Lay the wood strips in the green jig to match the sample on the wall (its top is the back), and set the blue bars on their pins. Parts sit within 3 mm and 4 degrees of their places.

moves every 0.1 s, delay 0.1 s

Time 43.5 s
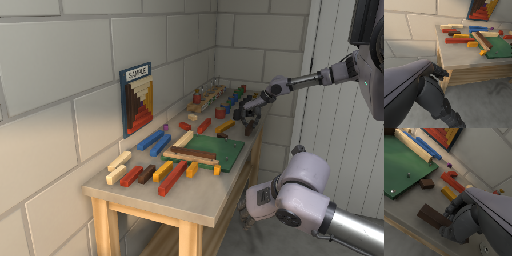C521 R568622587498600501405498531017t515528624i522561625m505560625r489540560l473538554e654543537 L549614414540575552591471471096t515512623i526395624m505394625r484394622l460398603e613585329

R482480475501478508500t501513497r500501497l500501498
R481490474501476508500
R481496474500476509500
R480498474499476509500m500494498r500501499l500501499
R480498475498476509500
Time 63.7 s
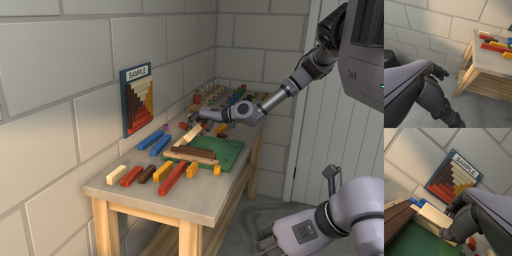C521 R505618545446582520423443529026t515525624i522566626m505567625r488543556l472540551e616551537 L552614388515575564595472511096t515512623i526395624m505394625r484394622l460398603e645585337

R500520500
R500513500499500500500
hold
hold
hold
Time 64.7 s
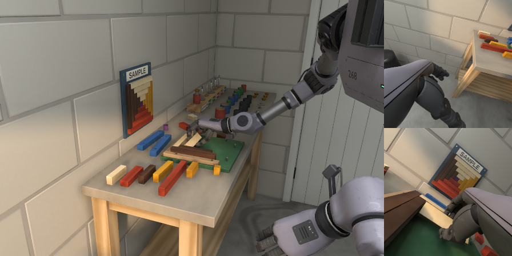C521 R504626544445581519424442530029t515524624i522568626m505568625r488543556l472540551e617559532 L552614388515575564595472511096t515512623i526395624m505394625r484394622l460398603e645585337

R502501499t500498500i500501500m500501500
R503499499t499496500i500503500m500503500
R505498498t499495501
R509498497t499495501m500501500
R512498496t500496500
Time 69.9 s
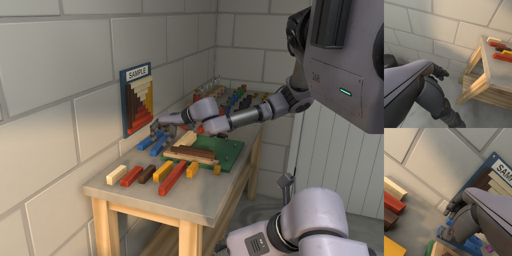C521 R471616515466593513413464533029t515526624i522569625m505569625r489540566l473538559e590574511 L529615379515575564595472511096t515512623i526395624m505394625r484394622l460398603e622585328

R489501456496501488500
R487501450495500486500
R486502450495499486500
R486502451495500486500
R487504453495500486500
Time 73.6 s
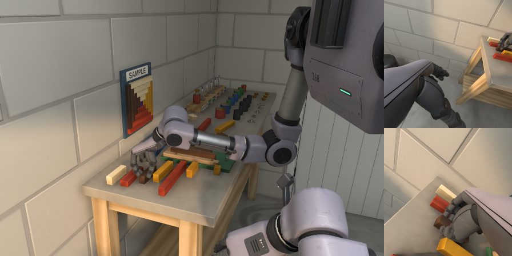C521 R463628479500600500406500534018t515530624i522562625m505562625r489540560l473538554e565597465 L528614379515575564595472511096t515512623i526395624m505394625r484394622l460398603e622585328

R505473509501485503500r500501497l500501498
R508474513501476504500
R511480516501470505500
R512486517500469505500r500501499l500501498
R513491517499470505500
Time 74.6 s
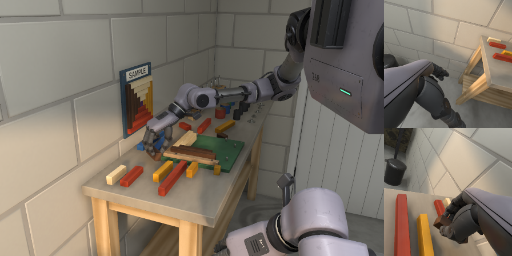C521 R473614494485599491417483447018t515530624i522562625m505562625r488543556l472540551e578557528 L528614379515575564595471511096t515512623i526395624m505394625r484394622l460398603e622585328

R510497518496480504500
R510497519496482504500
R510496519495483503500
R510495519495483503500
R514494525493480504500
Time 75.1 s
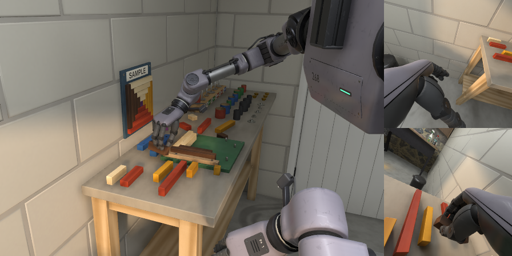C521 R479613502484596479440473425018t515530624i522562625m505562625r488543556l472541551e570535537 L528614379515575564595472511096t515512623i526395624m505394625r484394622l460398603e622585328

R521493534491477505500
R524492538489479506500
R522493535489485505500
R517495527491491503500
R513497520493496502500
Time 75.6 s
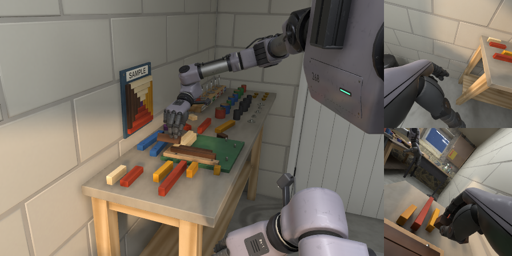C521 R489609518484590459467456416018t515530624i522562625m505562625r488543556l472541551e568539536 L528614379515575564595472511096t515512623i526395624m505394625r484394622l460398603e622585328

R508498512
hold
hold
hold
B495498500
B482495500
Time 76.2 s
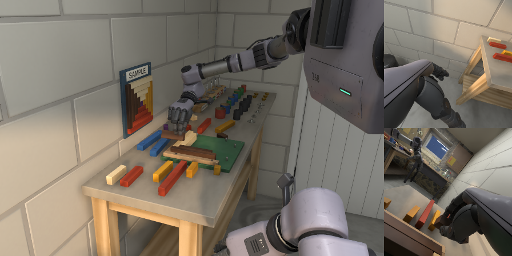C521 R491608521483588456469453417018t515530624i522562625m505562625r488543556l472541551e568539536 L528614379515575564595472511096t515512623i526395624m505394625r484394622l460398603e622585328

B466490499
R503501501 B455486499
B451485499
B457487500
B470491500
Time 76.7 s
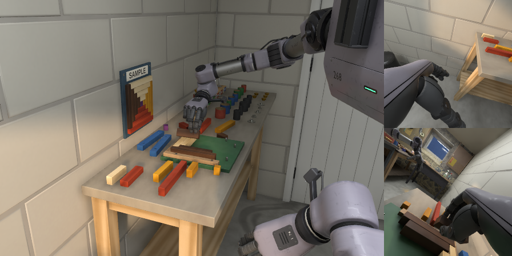C521 R510609528484588456468453417018t515530624i522562625m505562625r488543556l472541551e588539543 L547615386516575564595471510096t515512623i526395624m505394625r484394622l460398603e642585335

hold
hold
hold
hold
hold
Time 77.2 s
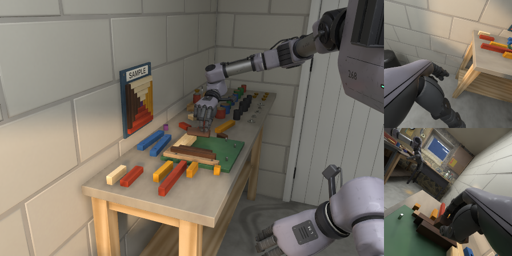C521 R515609530483588456468453418018t515530624i522562625m505562625r488543556l472541551e591539545 L552614388515575564595472511096t515512623i526395624m505394625r484394622l460398603e645585337

hold
R501511500
R501523501500499500500
R502530499
R501529500
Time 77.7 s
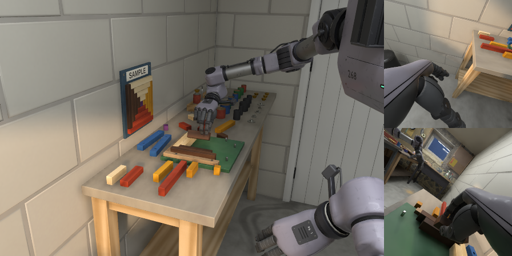C521 R515615530484588456469453417018t515530624i522562625m505562625r488543556l472541551e590548541 L552615388515575564595472511096t515512623i526395624m505394625r484394622l460398603e645585337

R501524501
R500517500
R499508500
hold
R500500501
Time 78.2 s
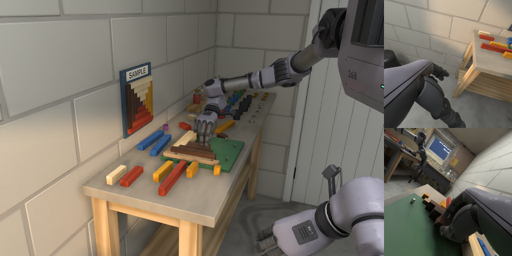C521 R515624530484588456469453417018t515530624i522562625m505562625r488543556l472541551e588555537 L552614388515575564595472511096t515512623i526395624m505394625r484394622l460398603e645585337

hold
R500500500t501509497i500496499m500495498
R498502499500500501500t500503499i500499499m500498499
R497503500t500499500i500501500m500501500
R498502500501499501500
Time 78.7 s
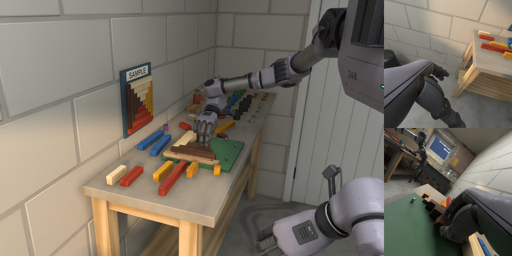C521 R515624530483588456469453417019t515529624i522563625m505562625r488543556l472541551e587556536 L552614388515575564595472511096t515512623i526395624m505394625r484394622l460398603e645585337

R499499500i500501500m500501500
R500498500500500500500t500499500i500501500m500501500
R500497499t500497500i500503500m500503500
R499499496498500501500t500493500i501507500m500507500r500499503l500499502
R497500492496500502500t500495500r500499505l501498505
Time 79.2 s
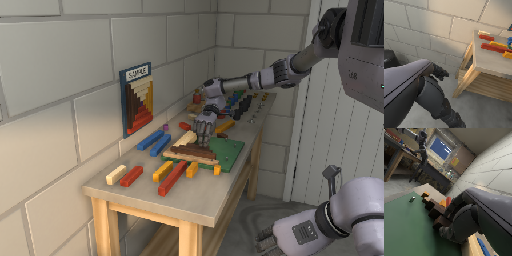C521 R515624530483588456470453417025t515526624i522566625m505566625r488543556l472541551e588555537 L552614388515575564595472511096t515512623i526395624m505394625r484394622l460398603e645585337

R496502490495500502500r500499505l501497506
R496502491495500501500r500499505l500498505
R498502493496500501500m500501500r500499505l500500503
R498501495r500499504l500500502
hold
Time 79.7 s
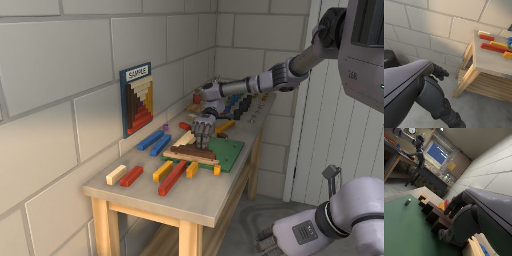C521 R513624525481584450472446421035t515521624i523571625m505571625r489541564l473538558e586559534 L552614388515575564595472511096t515512623i526395624m505394625r484394622l460398603e645585337

Rt500502500l500500501
hold
Rt500503500
R500500499t500501500i500499500m500498500r500500501
R501498503t500504499
R502495506t501508499i500498500m500497499r500500499l500500499
R499486504502502500500t501508499i500498500r500500497l500500497
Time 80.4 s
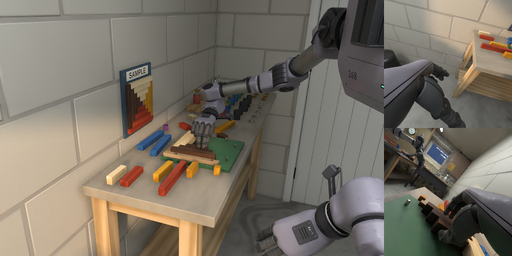C521 R513623526480584450472446421031t515524624i523570625m505569625r489540566l473538559e586558535 L552614388515575564595472511096t515512623i526395624m505394625r484394622l460398603e645585337

R495478499504504498500t500508499i500497500m500497499
R484473490509510495500t499498501i500500501m500501501r500500501l500500501
R473475481514517493500i500501500
R467485475516521491500t500495501
R465494474514522491500l500500501
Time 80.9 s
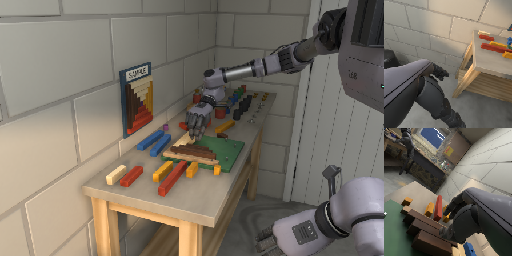C521 R504613521482594471450465421029t515525625i522569625m505569625r489540565l473538559e593540544 L552614388515575564595471510096t515512623i526395624m505394625r484394622l460398603e645585337

R465498475511521492500
R466497478509520494500
R464498478508521494500
R461499477508523493500
R456499474507526493500
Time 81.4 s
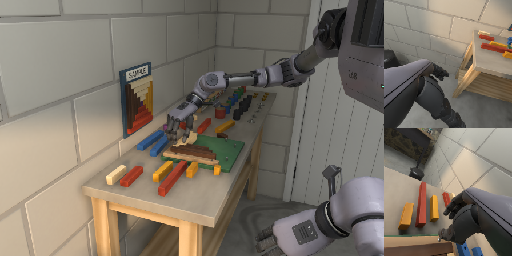C521 R486613510489599491421486441030t515524625i522569625m505569625r489540566l473538559e590563532 L552615388515575564595472511096t515512623i526395624m505394625r484394622l460398603e645585337

R453499473505528493500
R452500473504529494500
R452500472503530495500
R454500471502529496500
R454500471502529497500
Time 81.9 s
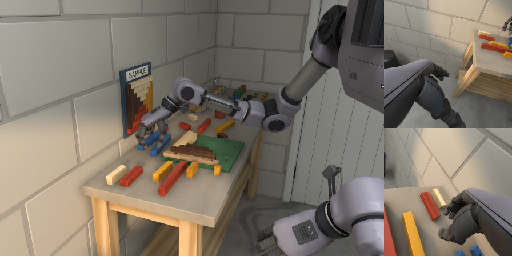C521 R463612497497600499401497486030t515524625i522569625m505569626r489540566l473538559e565586493 L552614388515575564595472511096t515512623i526395624m505394625r484394622l460398603e645585337

R454502471501529497500
R453507470501529498500
R458513473501525499500
R470520479502518500500
R482523486501512500500
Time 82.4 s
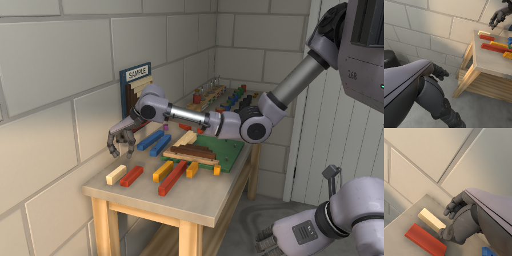C521 R441617485500600499405500531030t515524625i522569625m505569626r489540566l473538559e544579467 L552614388515575564595472511096t515512623i526395624m505394625r484394622l460398603e645585337

R493521493
R498515497
hold
hold
hold
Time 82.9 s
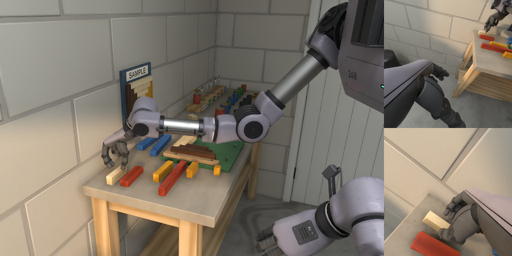C521 R439624483500600500406500535030t515524625i522569625m505569626r489540566l473538559e543578464 L552614388515575564595472511096t515512623i526395624m505394625r484394622l460398603e645585337

hold
hold
R499500500
hold
R499500500
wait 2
R500505500
R500511500
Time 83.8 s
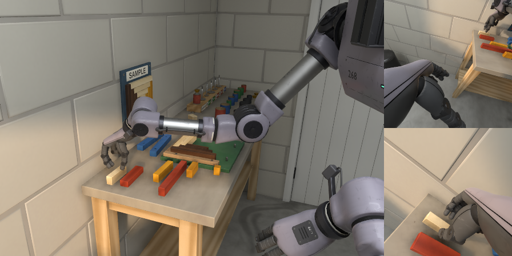C521 R439624483500600500406500535030t515524625i522569625m505569626r489540566l473538559e543578464 L552614388515575564595472511096t515512623i526395624m505394625r484394622l460398603e645585337

R500514501
R499513501
R500508501
hold
hold
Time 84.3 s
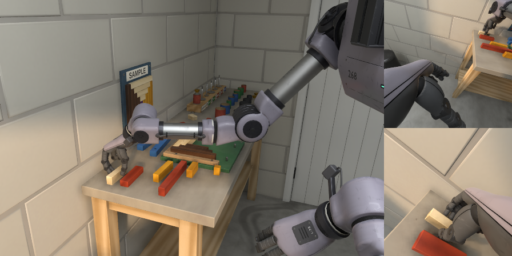C521 R439629483500600500406500535030t515524625i522569625m505569626r489540566l473538559e542578464 L552614388515575564595472511096t515512623i526395624m505394625r484394622l460398603e645585337

hold
R499500500t500503500i500499500m500498500
R499500500501501500500t500506500i500496500m500495500
Rt500506500m500495500
Rt500505500i500496500m500494500
Rt500505500i500496500m500494500
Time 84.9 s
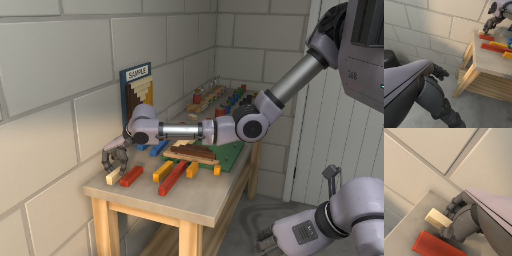C521 R439629483500600501407500536021t515529625i522566625m505565626r489540566l473538559e542578464 L552614388515575564595472511096t515512623i526395624m505394625r484394622l460398603e645585337

Rt500500499i500496500m500499499
Rt500503499i500500499m500498499
Rt501509498i500499499m500496498l500500499
Rt501514497i500497499m500494498r500500497l500500497
Rt501515496i500494499m500492497
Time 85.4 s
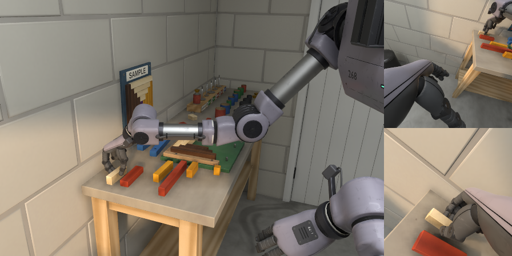C521 R439629483500600501407500536018t515531625i522564625m505563626r489540565l473538559e542578464 L552614388515575564595472511096t515512623i526395624m505394625r484394622l460398603e645585337

Rr500500497l500500498
Ri499493498r500500497l500500498
R500499500l500500498
R500491500r500500497l500500498
R502481501501500501500
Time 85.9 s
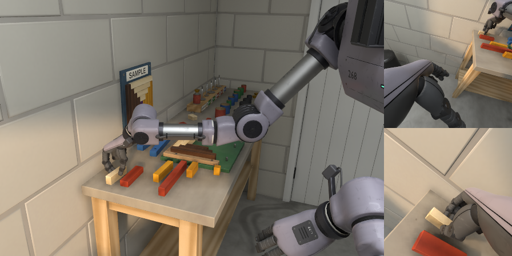C521 R439629483500600501407500536017t515531625i522564625m505563626r489540560l473538555e542578464 L552614388515575564595472511096t515512623i526395624m505394625r484394622l460398603e645585337

R510470505502500504500r500501497l500501498
R521466510503500508500
R531468516504500512500
R536475518505500513500r500501499l500501498
R533482516505500512500
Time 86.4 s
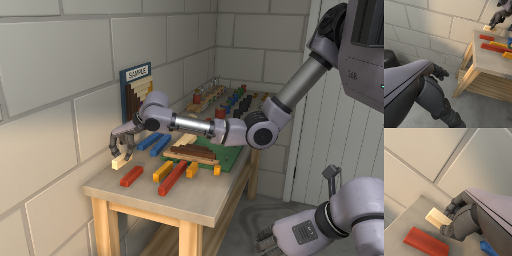C521 R448614488487599506408486536017t515531625i522564625m505563626r488542557l473539553e558588468 L552614388515575564595471510096t515512623i526395624m505394625r484394622l460398603e645585337

R525488513504500510500
R517493509502500507500
R512495506501499505500
R506497503
R502499501
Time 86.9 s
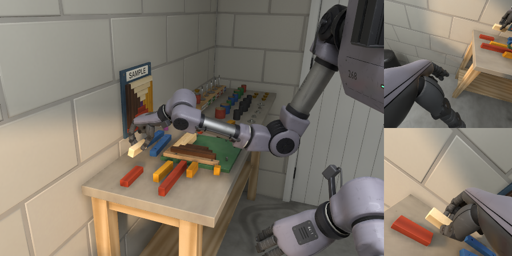C521 R458609493473596511411471534017t515531625i522564625m505563626r488542556l472539551e570593472 L552614388515575564595471510096t515512623i526395624m505394625r484394622l460398603e645585337

hold
hold
hold
B495495500
B486486500
B476476500
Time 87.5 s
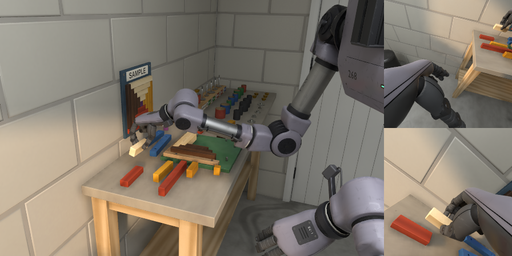C521 R459609494473596510411471534017t515531625i522564625m505563626r488542556l472539551e572593475 L553614388515575564595472511096t515512623i526395624m505394625r484394622l460398603e647585339

B467467500
B460461500
B455456500
B453454500
B454456500
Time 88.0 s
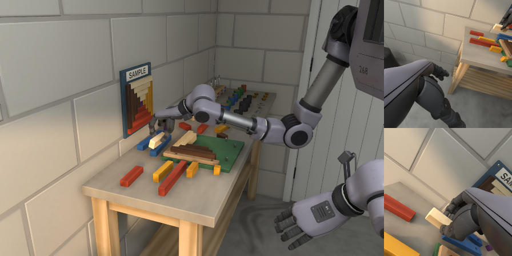C521 R477609514473596511411471534017t515531625i522564625m505563626r488542556l472539551e592593496 L571614409515575564595471510096t515512623i526395624m505394625r484394622l460398603e667585360

B458459500
B463464499
B471471499
B480480500
B491491500
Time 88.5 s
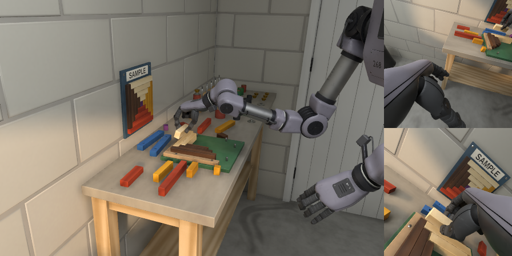C521 R496609535473596511411471534017t515531625i522564625m505563626r488542556l472539551e609593514 L590615429516575564595471510096t515512623i526395624m505394625r484394622l460398603e683585378

hold
hold
hold
hold
hold
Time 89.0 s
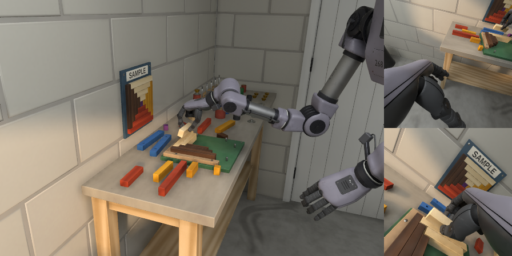C521 R497609536473596511411471534017t515531625i522564625m505563626r488542556l472539551e609593514 L590614430515575564595472510096t515512623i526395624m505394625r484394622l460398603e683585378

R508495504502500503500
R518494509504499507500
R530509516505499511500
R533527518506498513500
R525536512504498510500
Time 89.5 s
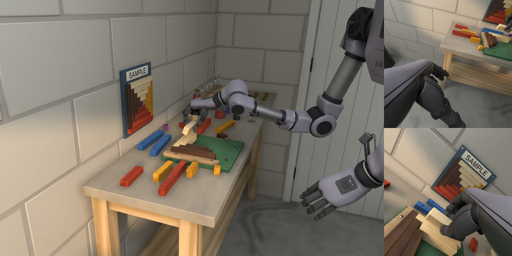C521 R505610540463591516414460532017t515531625i522564625m505563626r488542556l472539551e625596520 L590614430516575564595471510096t515512623i526395624m505394625r484394622l460398603e683585378

R511535505
R500527501
R500519500
R501510500
hold
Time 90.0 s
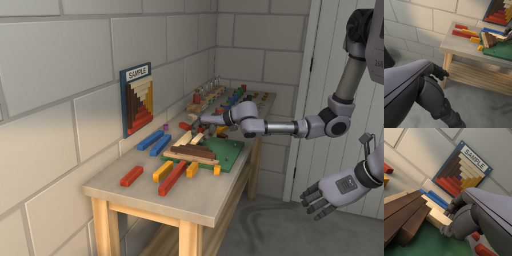C521 R509624542456588518417453529017t515531625i522564625m505563626r488542556l472539551e631596521 L590614430515575564595471510096t515512623i526395624m505394625r484394622l460398603e684585379

hold
hold
R499501500500499500500t500510497i500495499m500494498l500501500
R498503500500498500500t500503499i500498499m500498499
R498502500t500499500i500501500m500501500l500499500
